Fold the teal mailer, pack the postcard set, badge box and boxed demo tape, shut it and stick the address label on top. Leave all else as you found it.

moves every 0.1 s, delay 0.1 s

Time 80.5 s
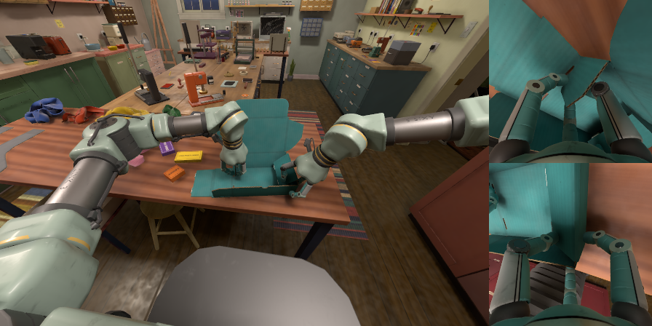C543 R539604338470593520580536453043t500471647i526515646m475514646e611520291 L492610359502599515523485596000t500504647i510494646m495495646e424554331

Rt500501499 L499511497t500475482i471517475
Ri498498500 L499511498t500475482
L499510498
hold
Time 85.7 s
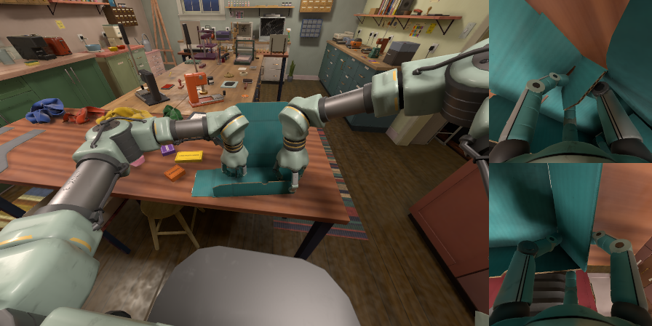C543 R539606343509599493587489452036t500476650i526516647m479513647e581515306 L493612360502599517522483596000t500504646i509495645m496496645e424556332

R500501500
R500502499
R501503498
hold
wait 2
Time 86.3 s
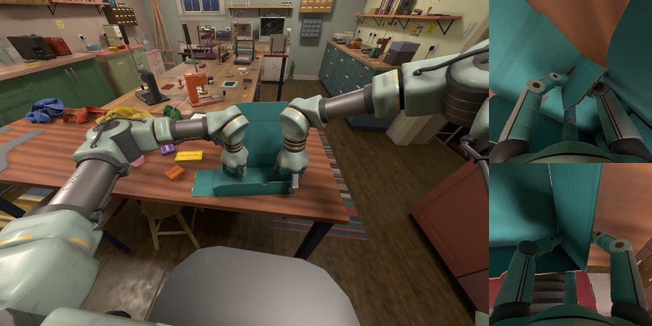C543 R539606342508599494587490452036t500476650i526515647m479513647e581515306 L493612359502599517522483596000t500504646i509495645m496496645e424556332

R500502499
R501503498
hold
hold
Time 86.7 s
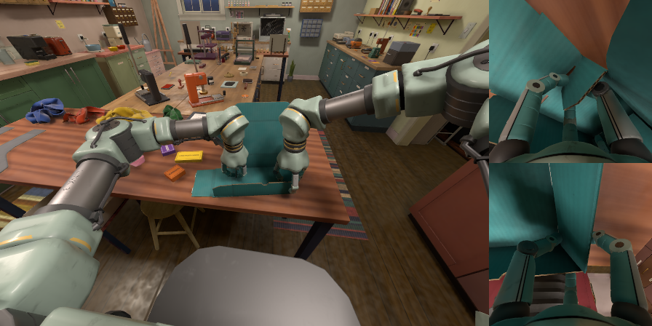C543 R539607342508599494587490452036t500476650i526515647m479512647e582515306 L493612359502599517522483596000t500504646i509495645m496496645e424556332

hold
Rt500517496
Rt500524490
Rt500520492
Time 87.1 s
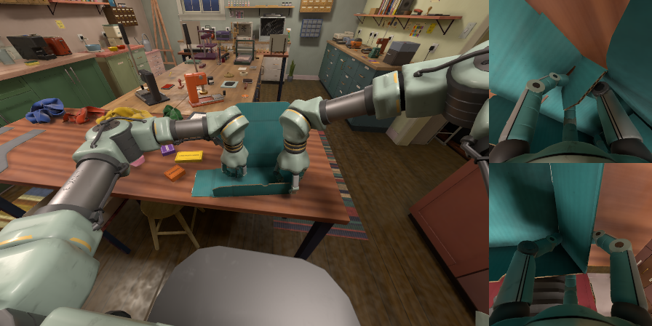C543 R539607342508599494587490452034t500479650i526514647m479512647e582515306 L493612359502599517522483596000t500504646i509495645m496496645e424556332

Rt500507496i496496498m506497498
Rt500501500i494496498m507498498
Rt500499500i493496498
Rt501499501i493497498m506499498
hold
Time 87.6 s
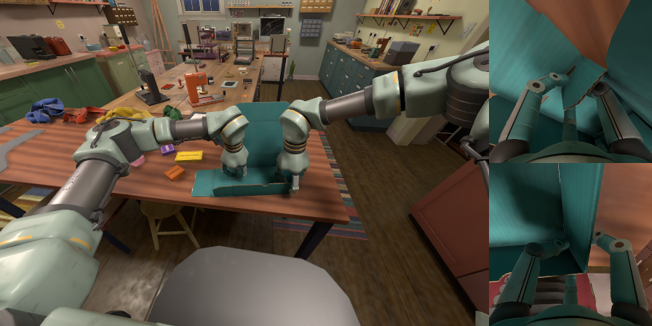C543 R539607342508599494587490452026t500489646i525514646m480513647e582515306 L493612359502599517522483596000t500504646i509495645m496496645e424556332

hold
Rt500520489i493496502
Rt500524485
Rt500521486
Rt500512491i492493498m507497497
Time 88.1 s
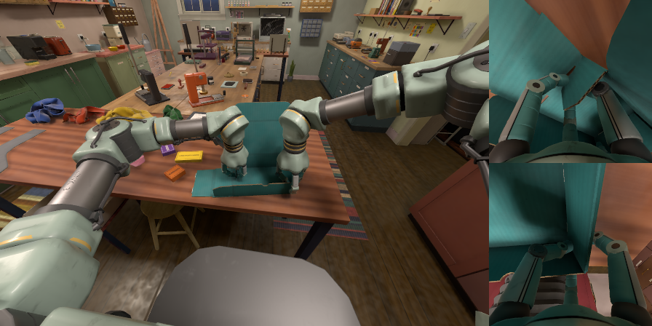C543 R539607342508599494587490452020t500499642i525516650m481514647e582515306 L493612359502599517522483596000t500504646i509495645m495496645e424556332

Rt500508494i491491496
Rt500507495i490491496m507497497
Rt500506496
hold
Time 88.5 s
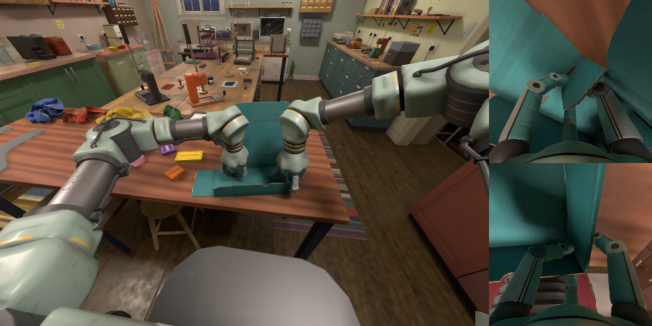C543 R539607342508599494587490452020t500498642i524516649m481514646e582515306 L493612359502599517522483596000t500504646i509495645m496496645e424556332

hold
R502500500500501500500
R502500500500503500500
R503500500500504500500
R503500501500504500500
R503500501500504500500
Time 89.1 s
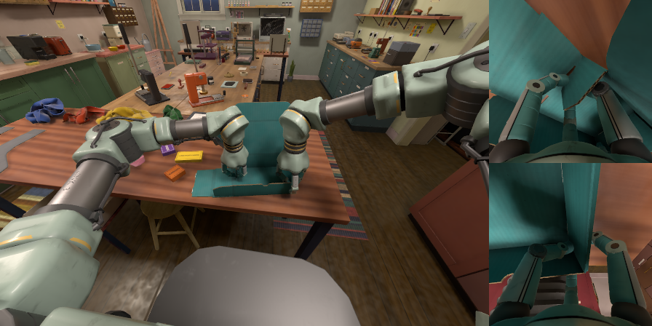C543 R539607342508599494585490449020t500498642i525514649m482514646e582515306 L493612359502599517522483596000t500504646i509495645m495496645e424556332

R504501501500504500500
R504501500500504500500
R504501500499504500500
hold
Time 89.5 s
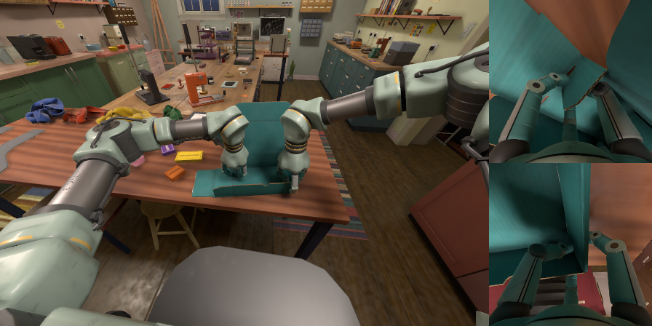C543 R540607342508599494583490445019t500498642i524513649m482514646e583515306 L493612359502599517522483596000t500504646i509495645m495496645e424556332

hold
hold
R503503500500501498500
R503505500500501496500
R503507500500500495500
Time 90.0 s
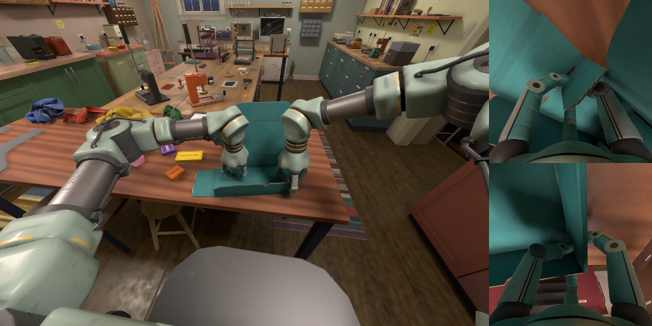C543 R540607342508599493582489444019t500498642i524512649m482514646e582516306 L493612359502599517522483596000t500504646i509495645m495496645e424556332

R503508499500500495500
R503509499500500495500e495508505
R503510499500500495500e496511506
R503511499500500495500
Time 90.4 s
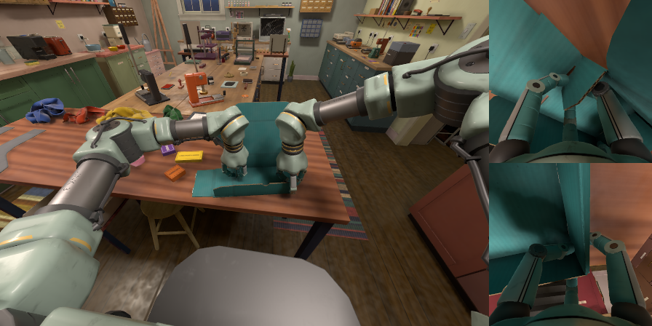C543 R540609342514599494581485443016t500500640i522513648m482514646e579516308 L493612360502599517522483596000t500504646i509495645m495496645e424556332

R503509499500500496500
R502507500500500497500
Rt500502499
hold
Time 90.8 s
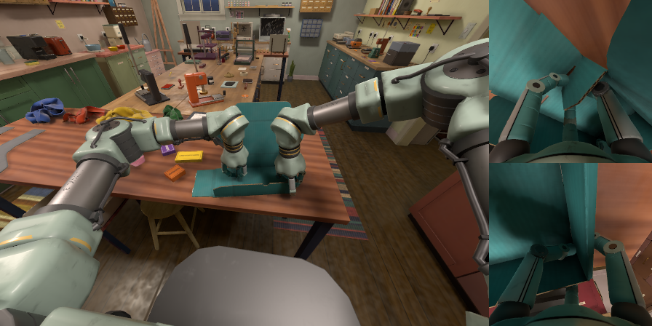C543 R540611342519598494580481443016t500503638i520512648m484514645e577517309 L493612360502599517522483596000t500504646i509495645m495496645e424556332

hold
Ri495495498
R502503500501500501500 Li471516477m527517475
R502502499506503503500 Lt500483488i478512485m519512484
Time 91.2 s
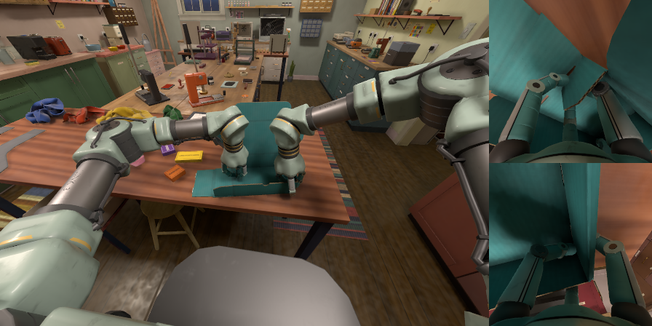C543 R540611342520598494580480443016t500502638i520513648m484514645e576517309 L493612360502599517522483596000t500504646i509495645m495496645e424556332

R502500498512505507500 Lt500500497i493503496m503503496
R502498498516507509500 L498511499t500512500i505497501m491496501
R502497497516507510500 L499510499t500513501i507495502m490494502
R501498498511505507500 L499506499t500513502i508494504m489493504
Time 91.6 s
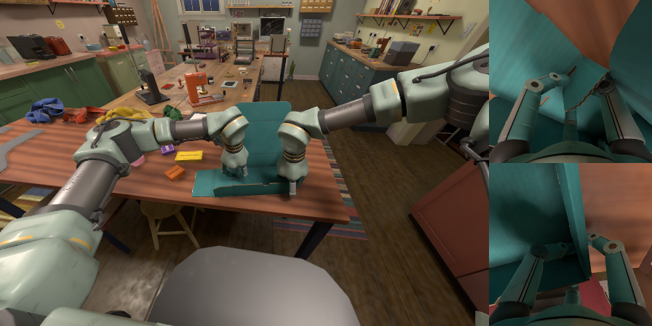C543 R540611342512599508577495437015t500502639i521511648m485515645e583516306 L493612359502599516522484596002t500510645i509496643m493498643e424556331

L499502500t500512502i509492505m489491505
R499499499 L499496499499499500500t500513503i510490506m488489506
L499490498499497500500t500510502i510489506m487489506
L499485494i509489506m488489506
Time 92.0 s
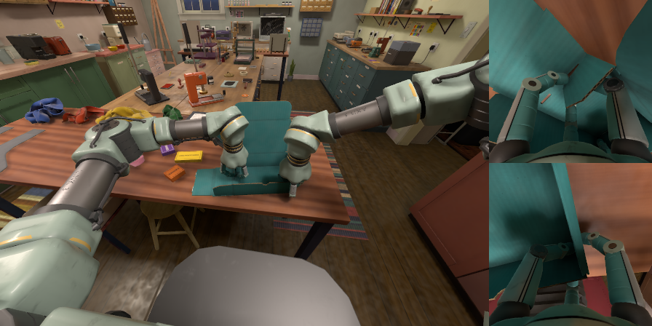C543 R540610341508599514575503434014t500501640i521511648m486514645e587515303 L493611358502599516522484596018t500520646i514493645m487493645e424556331

R500499498501500501500 L500480489t500497499i499499500m500499500
L500467480t500488496i488508494m513508494
L499455474t500482493i479514488m522514488
R500499498500500500500 L500445475498496498500t500500501i498503499m502502499
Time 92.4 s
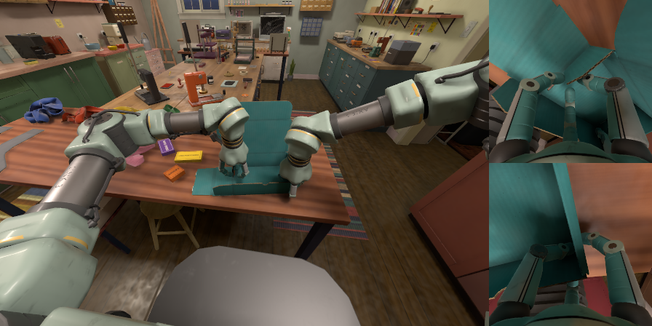C543 R540610341507599515575504434014t500501639i521511648m486514645e588515302 L492603353502599516520484597015t500516645i512492645m488492645e423551330

L502446481495490496500t500499500i497502499m503502499
L509463493491478492500t500507504i509495505m491495505
L517484503487468489500
L522500509484461486500e514529506
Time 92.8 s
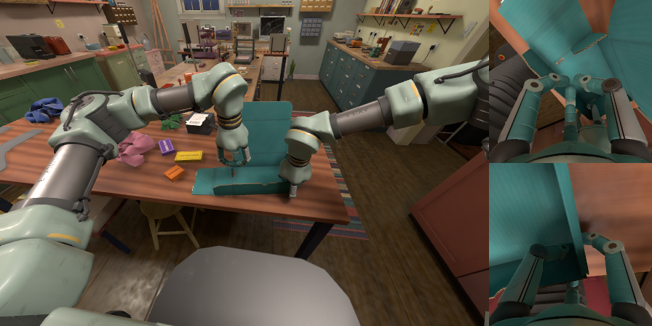C543 R540610341507599514575504434014t500501640i521511648m486514645e588515303 L494586348506599510502490600011t500515646i511494645m489494645e423542330

L523505511483459485500m497498501e513538506
L523506511483458485500i501499500
L523506510483458485500
L523507509483459485500
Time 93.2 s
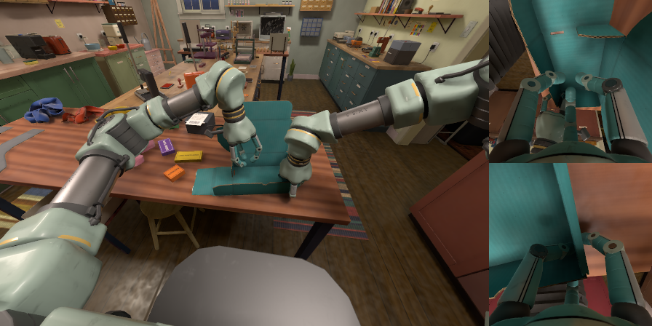C543 R540610341507599514575504434014t500501639i521511648m486514645e588515302 L503588352524597495452516586020t500518647i516491647m484491646e427553331

R500499499 L523507509484459485500
L523507510484459485500
L523507509484458485500
L524507509484458485500
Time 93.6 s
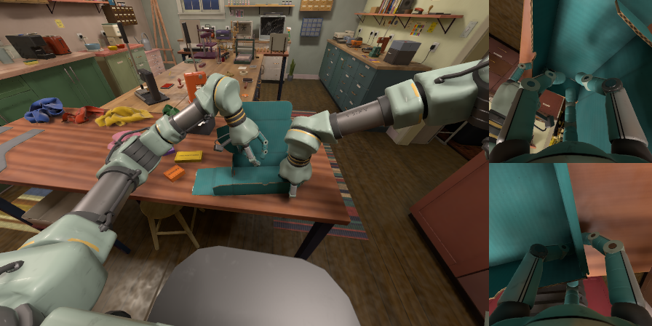C543 R540610341507599514575504434014t500501639i521511648m486514645e588515303 L513591356545589493422543546020t500518647i516491646m484491646e430568331

L527506508484460486500
L535505507488470489500e529534493
L543504505492480493500
L548504504
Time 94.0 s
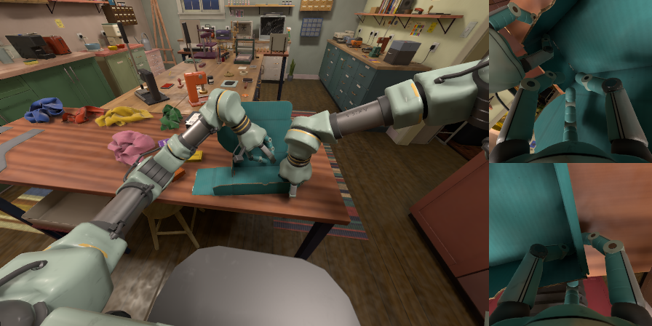C543 R540610341507599514575504434014t500501639i521511648m486514645e588515303 L524593359560580502420560499020t500518647i516491646m484491646e436582328

L546503502499496499500
L531501501
L514499499
hold
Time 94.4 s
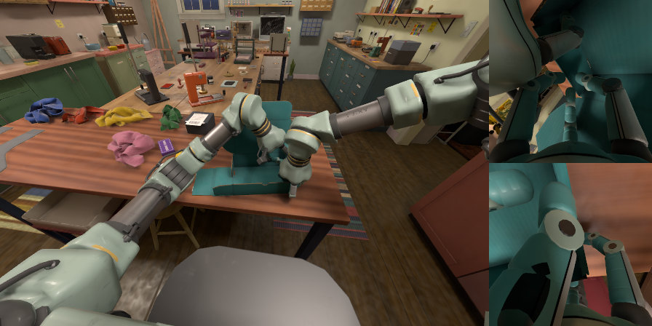C543 R540610341507599515575504434014t500501639i521511648m486514645e587515303 L538594361561579504421561493020t500518647i515492646m484491646e450584328

L500499498
L500499498
hold
L502502498500501500500
L504505499500502500500i501499501
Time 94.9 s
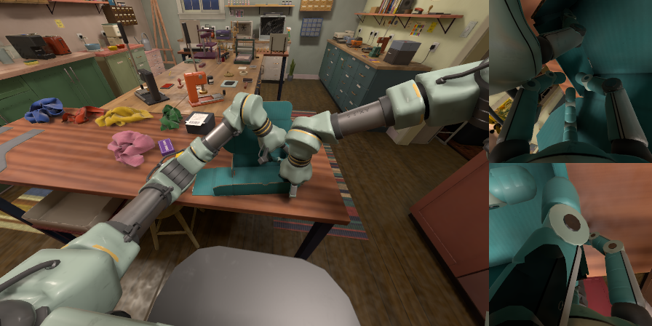C543 R540610341507599515575505434014t500501639i521511648m486514645e588515302 L539594361561579504421561493020t500518647i515492646m484491646e450584328

L504508499
L502510498501501500500
L500512498i501499500
L499513498i501500500
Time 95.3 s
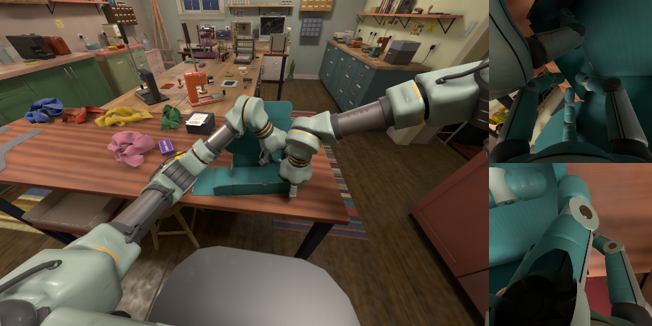C543 R540610341507599515575505434014t500501639i521511648m486514645e588515303 L540597361562578503422562495021t500518647i515489647m485489646e451585328

Li502502500m500503500
L498509499
Li502504500
Li502505500m500507501
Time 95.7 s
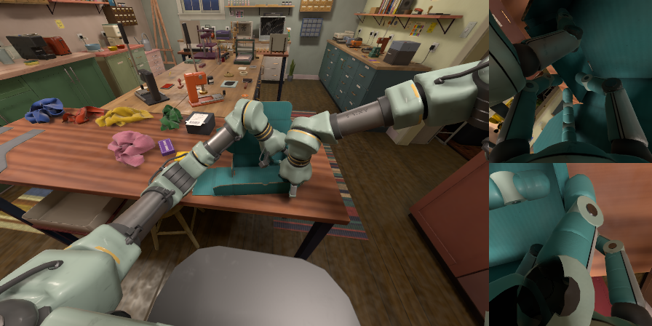C543 R540611341507599515575505434014t500501639i521511648m486514645e588515303 L540598361563578503422563496023t500518647i515486647m485486646e451587327

Li501506500m500507500
L497504498i501507500m500508500
L497495498i501508500m500509499
L497487499i501509500m500510499
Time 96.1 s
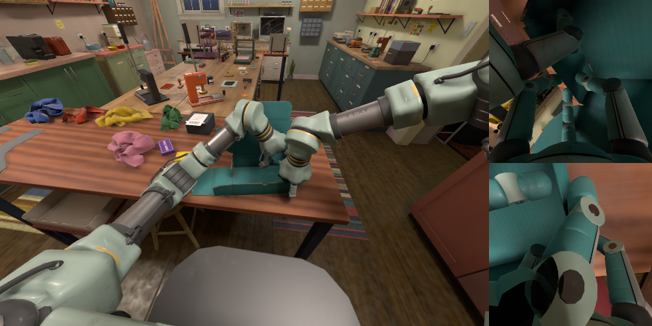C543 R540610341507599515575504434014t500501639i521511648m486514645e588515303 L540599361562578503422563495024t500518647i515486647m485486648e451587327

L496484499i502508499m500506499
L496487498
L496496497t500499499m500499499
L497503498m500497500
